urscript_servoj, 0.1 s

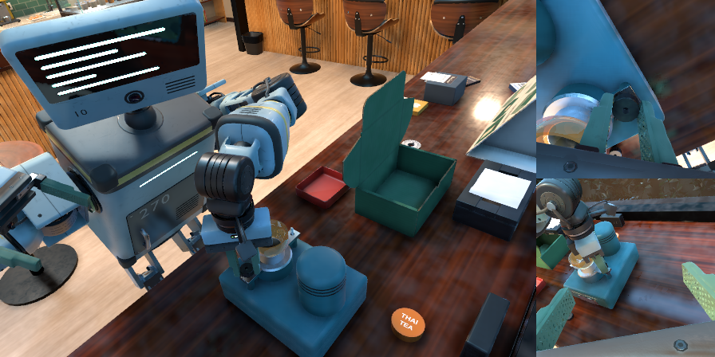R joints 74 84 14 138 -72 75 34, 344 -283 322, 77 48 -42, 51 -86 -7, 110. L joints 139 -4 -97 66 -64 92 25, 493 -81 139, 0 -1 -100, -70 -71 1, 26. Torso joints 424. Base. Camera 846 -325 650, -58 55 -60, 74 66 -12
servoj([1.2944, 1.4645, 0.2456, 2.4031, -1.2574, 1.3098, 0.5889]) # right
rq_move(0) # right
servoj([2.4324, -0.0718, -1.6902, 1.1574, -1.1185, 1.6027, 0.4338]) # left
rq_move(196) # left
set_torso([0.424])
set_base([0.000, 0.000, 0.0000])

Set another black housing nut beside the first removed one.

servoj([1.2939, 1.4636, 0.2465, 2.4035, -1.2574, 1.3107, 0.5893]) # right
servoj([2.4459, -0.0812, -1.6803, 1.1370, -1.1114, 1.6219, 0.4264]) # left
rq_move(209) # left
set_base([0.000, 0.000, -0.0001])
